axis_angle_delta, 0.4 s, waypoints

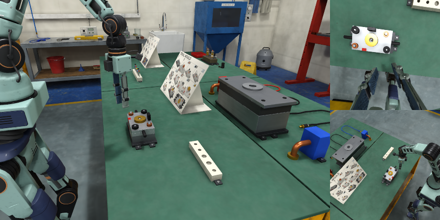R 402 -6 207, 1 0 -100, 39 -92 0, 41. Base. Camera 361 -831 552, 23 87 -43, 97 -25 0

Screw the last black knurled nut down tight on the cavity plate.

position: -0.5 0.0 -0.2; rotation: -0.30 0.95 0.09 0.4
base: 0.0 0.0 0.0
